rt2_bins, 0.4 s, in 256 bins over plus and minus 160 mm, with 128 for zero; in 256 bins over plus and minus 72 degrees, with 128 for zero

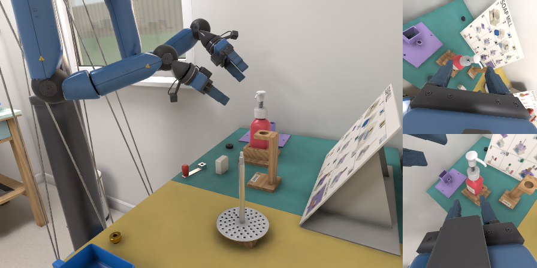R 495 -3 230, 68 35 -64, 46 -89 0, 46. L 557 96 298, 68 -30 -67, 15 -84 53, 75. Base. Camera 601 -879 434, -19 92 -35, 98 18 -6

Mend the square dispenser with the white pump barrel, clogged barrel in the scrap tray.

1 128 128 128 128 128 128 130 128 128 128 128 128 128 51 128 128 128
